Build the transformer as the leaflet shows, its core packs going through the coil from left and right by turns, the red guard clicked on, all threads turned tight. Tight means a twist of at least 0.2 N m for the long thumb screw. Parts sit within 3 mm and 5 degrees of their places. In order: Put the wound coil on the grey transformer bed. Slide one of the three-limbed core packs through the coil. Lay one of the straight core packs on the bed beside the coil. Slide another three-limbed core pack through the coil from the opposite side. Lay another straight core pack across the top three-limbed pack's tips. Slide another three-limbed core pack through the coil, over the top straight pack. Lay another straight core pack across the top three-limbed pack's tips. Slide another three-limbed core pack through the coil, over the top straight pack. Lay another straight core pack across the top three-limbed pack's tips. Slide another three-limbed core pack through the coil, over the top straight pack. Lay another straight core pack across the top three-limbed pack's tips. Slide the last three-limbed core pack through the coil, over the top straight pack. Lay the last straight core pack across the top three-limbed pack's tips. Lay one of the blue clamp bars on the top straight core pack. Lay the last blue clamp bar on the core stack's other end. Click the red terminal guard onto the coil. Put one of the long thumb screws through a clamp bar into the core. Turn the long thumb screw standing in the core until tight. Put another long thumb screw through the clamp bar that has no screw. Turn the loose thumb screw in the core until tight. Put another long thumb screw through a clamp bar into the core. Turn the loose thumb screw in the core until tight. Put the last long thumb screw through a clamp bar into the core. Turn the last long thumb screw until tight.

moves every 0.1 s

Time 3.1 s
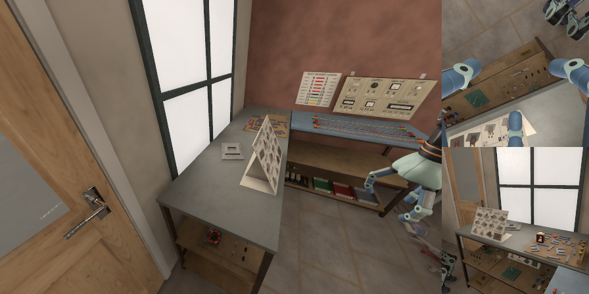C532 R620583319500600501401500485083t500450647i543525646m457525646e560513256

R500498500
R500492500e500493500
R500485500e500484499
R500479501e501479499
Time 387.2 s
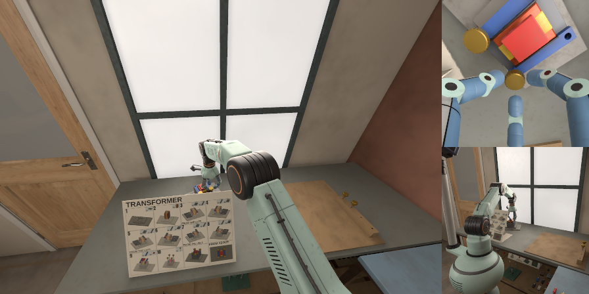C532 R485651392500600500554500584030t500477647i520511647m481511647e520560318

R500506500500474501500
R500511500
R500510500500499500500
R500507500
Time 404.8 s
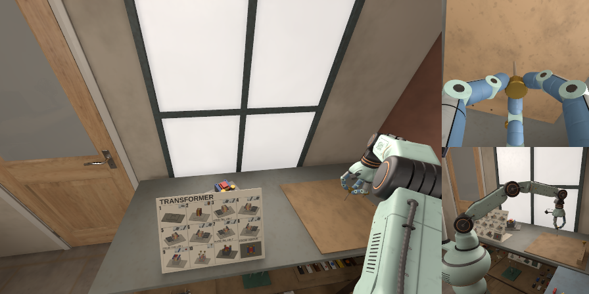C532 R652632374499600500504500600018t500484646i516509646m485508646e601554306

R458496509500486500500
R451496510500484500500
R447496510500481500500
R447496510499479500500
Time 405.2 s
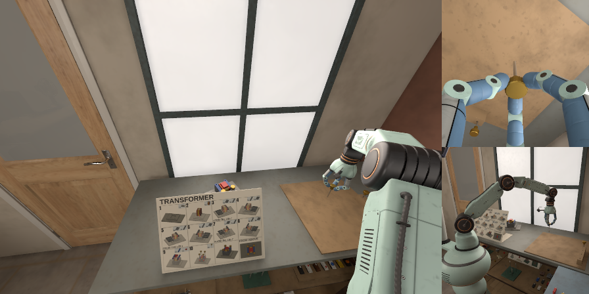C532 R632631378500600500479500598018t500484646i516509646m485508646e589545306

R447496511499478501500
R447497511500478501500
R447497511500477501500
R447496511500476501500
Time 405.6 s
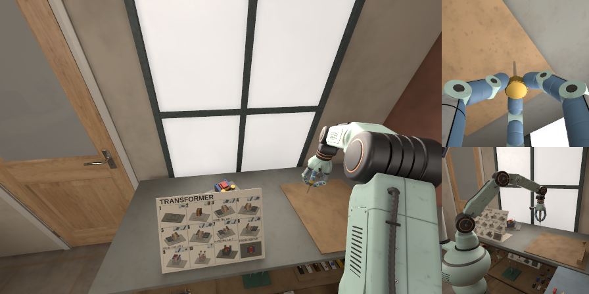C532 R608630383499600500447500585018t500484646i516509646m485508646e577539306

R447496511500475501500
R447497511499475501500
R447496511499475501500
R447496511500474501500
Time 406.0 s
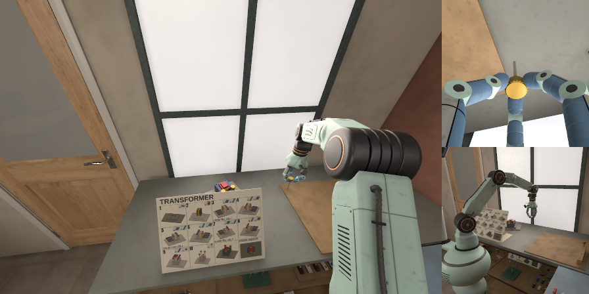C532 R584628387499600498419500558018t500484646i516509646m485508646e566537307

R448497511500474501500
R448497511500474501500
R446497511500474501500
R447496511500475501500t500517492i480487487m522488486
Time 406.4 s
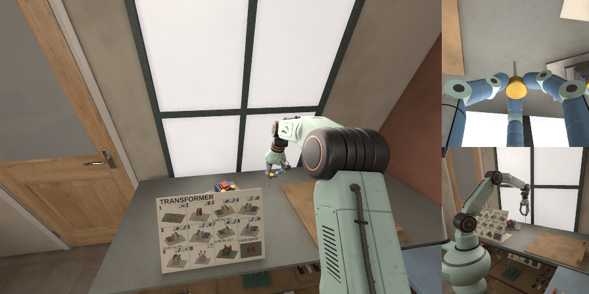C532 R560627391499600498402500522018t500484646i516509646m485508646e556538309

R447496511500475501500
R448497511500476501500
R447497511500476501500
R447497512500477501500
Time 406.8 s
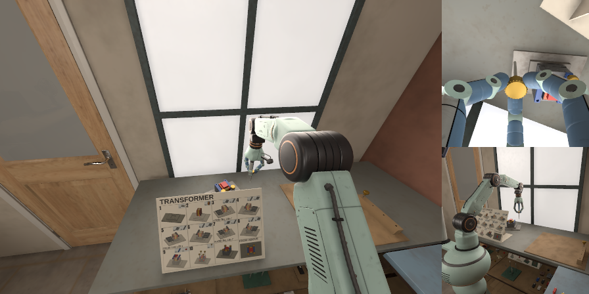C532 R536625396500600498401499484018t500483647i516509646m485508646e546542313

R447497511499479501500
R447497511499479501500
R448498511500480502500
R447499511500482502500
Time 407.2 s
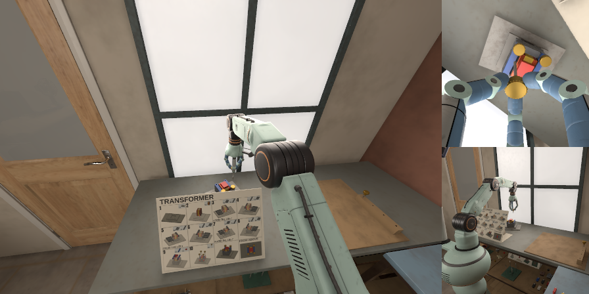C532 R515624400500600497410498456018t500483647i516509646m485508646e535552319

R450505510500484501500
R455514509500486501500
R469522506500491501500
R483527504500496501500
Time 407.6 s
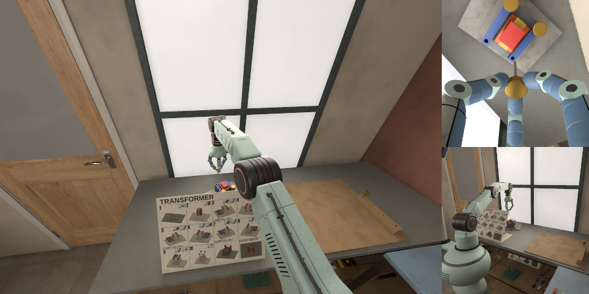C532 R494629403500600496423497436018t500483647i516509646m485508646e525569324

R493524502
R497518502
R499510501501500500500
hold
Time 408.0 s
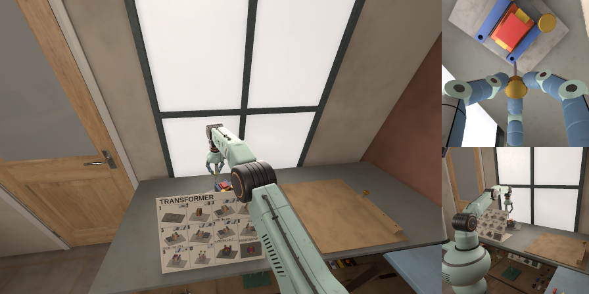C532 R491637404499600496424497435018t500483647i516509646m485508646e523572325

hold
hold
hold
R501501501
R501502501501500499500
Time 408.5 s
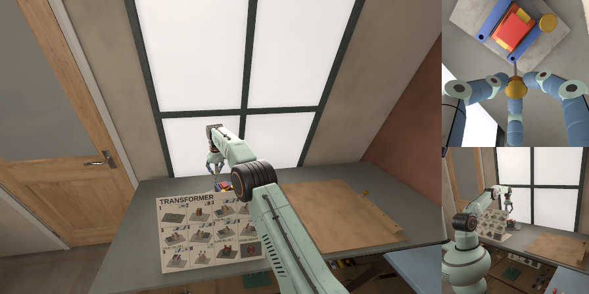C532 R492637404499600497424497435018t500483647i516509646m485508646e523572325

R501503501501500498500
R500503501
R500505501
R500505500
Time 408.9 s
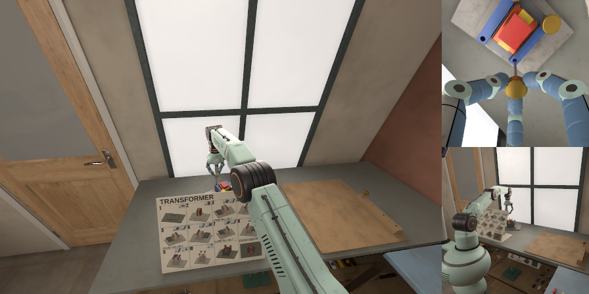C532 R492639405501600497424499435018t500483647i516509646m485508646e523573325

R500505500
R500504500
R500505500
R500505500
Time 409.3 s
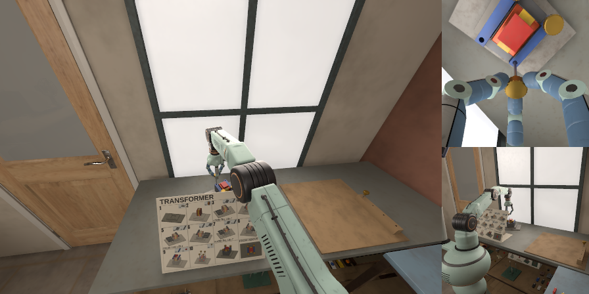C532 R492642405501600497424499435018t500483647i516509646m485508646e523573325

R500505500
R500505500
R500505500
R500505501
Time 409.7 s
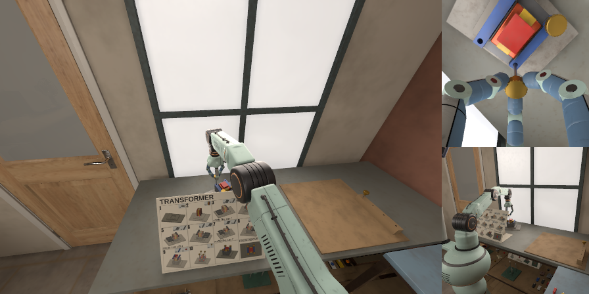C532 R492644405501600498424499435018t500483647i516509646m485508646e523573326

R500505501
R500505500
R500505500
R500506500
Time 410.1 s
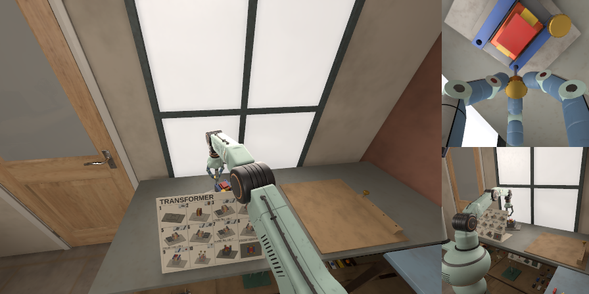C532 R492646405501600498424499435018t500483647i516509646m485508646e523574326

R500506500
R500505500
R500505500
R500505500
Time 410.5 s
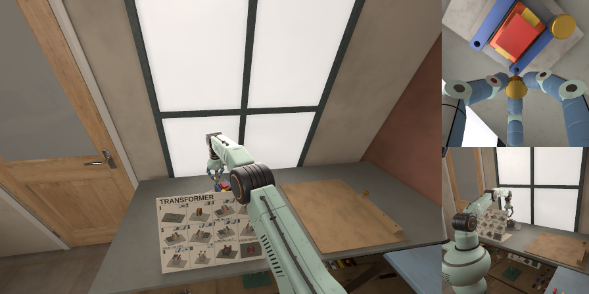C532 R492649405501600497424499435018t500483647i516509646m485508646e523575326

R500505500
R500505500m521487486
R500505500
R500505500
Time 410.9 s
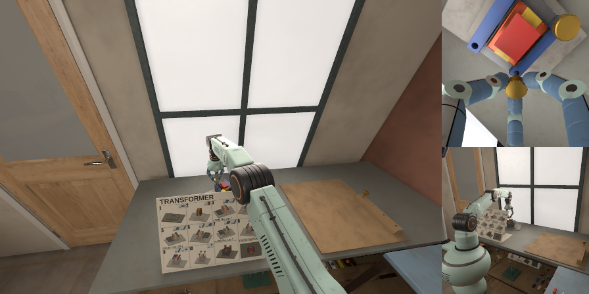C532 R492651405501600498424499435018t500483647i516509646m485508646e523576326

R500505500
R500505500
R500505500
R500505500
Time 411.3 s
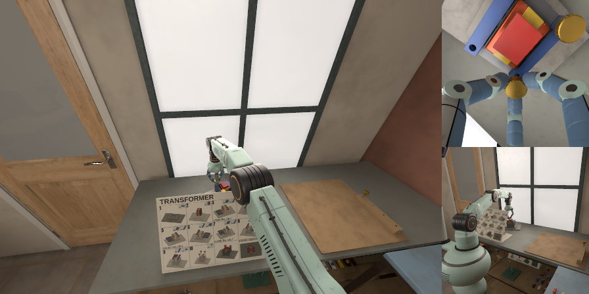C532 R492653405501600498424499435018t500483647i516509646m485508646e523577327

hold
R500501501
hold
hold
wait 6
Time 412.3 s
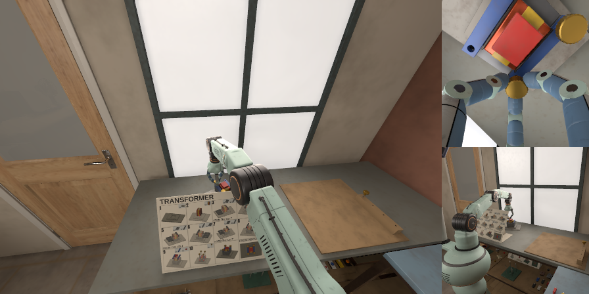C532 R492654405501600498424499435018t500484647i516509646m485508646e522577327

R500500500
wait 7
Rt500512495i485491492m515491492
Rt500503499i495497498m505497498
Rt500499500i501501500m499501500
Rt500497500i503502500m497502500
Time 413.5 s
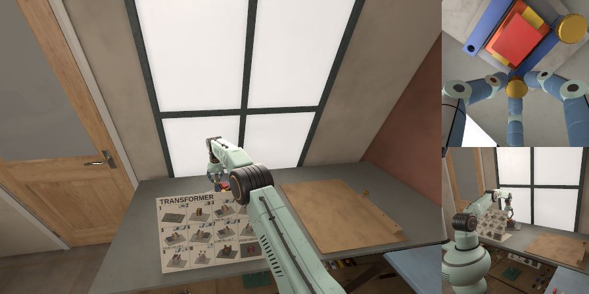C532 R492654405501600498424499435022t500482647i517510647m484509647e522576327

Rt500496500i503502500m497502500
hold
Rt500497500i501500500
Ri500499500
R500499500
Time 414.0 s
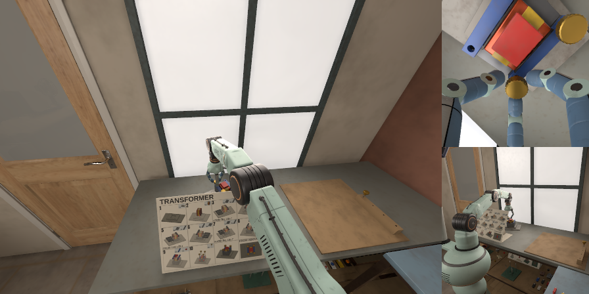C532 R492654405501600498424499435028t500478647i520511647m481511647e522577327

R500495499502500500500
R500491499503500501500
R500490499
R500493500500496500500t500502500i499500500m501499500
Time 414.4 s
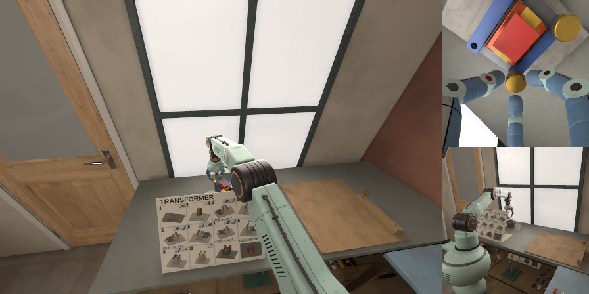C532 R492651405500600500424500435028t500478647i520511646m481511647e523572325

R500496500500480500500t500506498i494497498m506497498
R500499500500465500500t500502500i499500500m501499500
R500500500500459500500t500506498i494497498m507496498
R500500500500458500500t500499500i501501500m500500501
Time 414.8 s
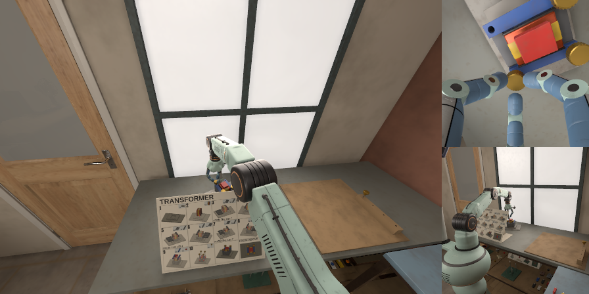C532 R492650405500600500467500405018t500483646i515509645m486508646e523571325

R500500500500458500500i500500501m499501501
R500501500499463500500t500498501
R500505500500478500500
R500507500t500502500i499499500m501500500
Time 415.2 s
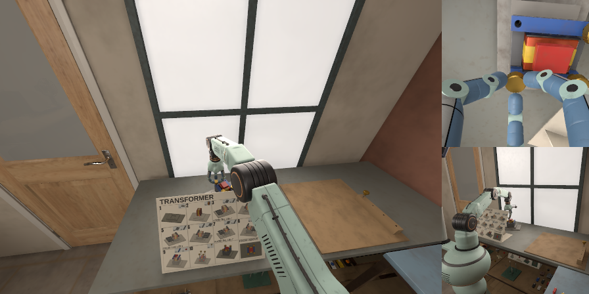C532 R492651405500600501510501401022t500481647i516510647m484510647e523571325

R500505500500499500500t500503499i495497498m506496498
R500504500500505500500t500505498i493496497m508495497
R500503500500525500500
R500502500500545500500
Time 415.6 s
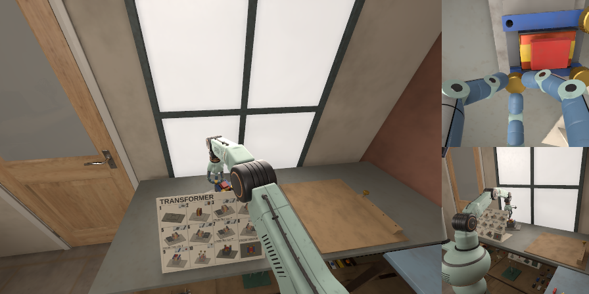C532 R491652405500600501485501401019t500482646i516508646m486509646e523572325

R500503501500554500500
R501503501500555499500i493498497m506495497
R501502500500555499500
R500502500500554500500
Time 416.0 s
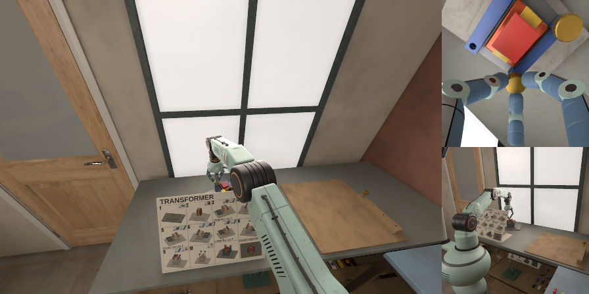C532 R492652405500600500424501435018t500483646i515508646m486509646e523572325

R500502501500554500500
R501502501500555500500
R500502500500555500500
R500502500500554499500
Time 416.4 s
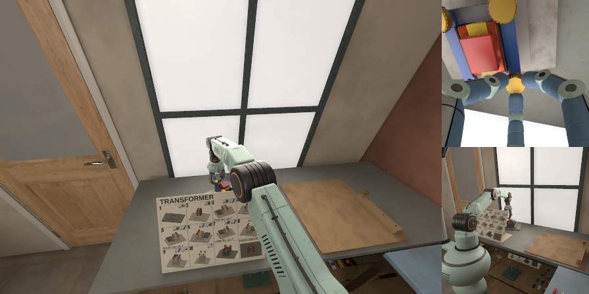C532 R492652405500600500401500511018t500483646i516508646m486509646e523572325

R501502500500555499500
R500502500500555500500
R500502500500555500500i493499497m505494497
R501502500500555500500
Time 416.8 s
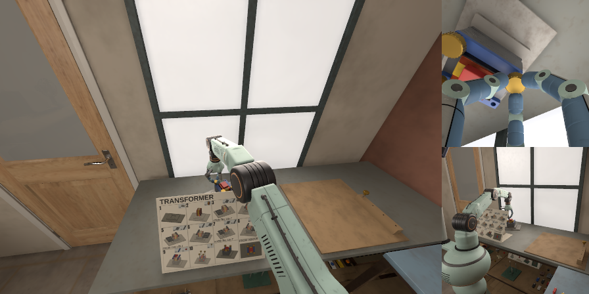C532 R491652405500600500441500581018t500483646i515508646m486509646e523573325

R500502500500554500500
R500502500500555500500
R500502500500556499500
R500502500500555499500
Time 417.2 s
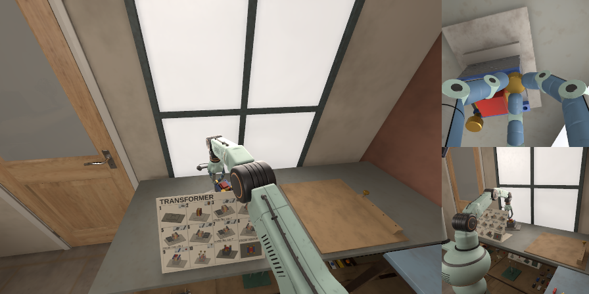C532 R491652405500600499529501596018t500483646i515508645m485508646e523573326

R500502500501555500500i495499498m506495497
R501502500501555500500
R500502500500554500500
R500502501500555500500
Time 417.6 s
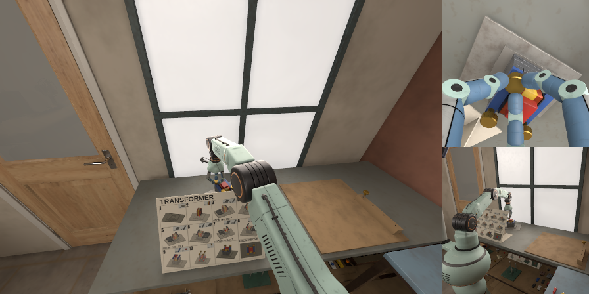C532 R492652405500600500590500544018t500483646i515508645m485509646e523572325

R500502501500554500500
R500502500500554500500
R500502500500555499500
R500502501500555499500
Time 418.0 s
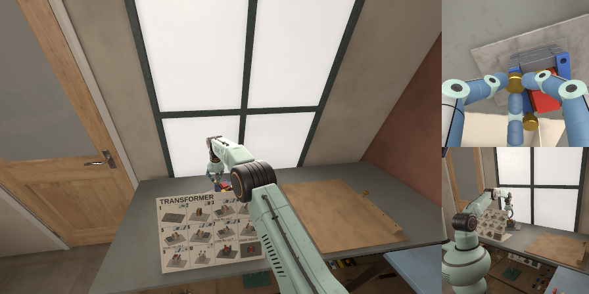C532 R492652405500600500593500463018t500483646i515508645m485509646e523572325

R500502501501555499500
R500502500501549500500
R500502500500530500500
hold
